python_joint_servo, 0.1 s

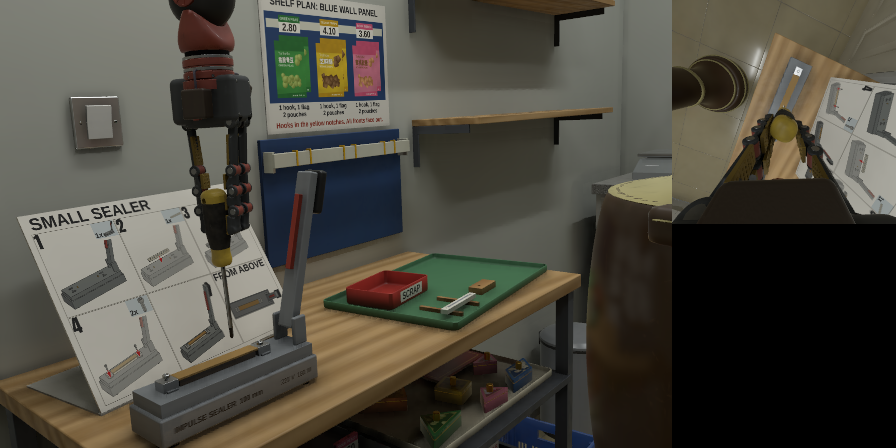R joints -43 24 29 80 1 47 -94, 486 432 259, -1 0 -100, 68 73 -1, 31. Torso joints 354. Camera -318 636 380, 90 -41 -17, -42 -90 -5
arm.servo_j([-0.754, 0.415, 0.508, 1.398, 0.011, 0.827, -1.647])
arm.gripper.move(0.031)
torso.move(0.354)

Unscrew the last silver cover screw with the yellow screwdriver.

arm.servo_j([-0.728, 0.409, 0.518, 1.412, -0.001, 0.816, -1.473])
arm.gripper.move(0.022)
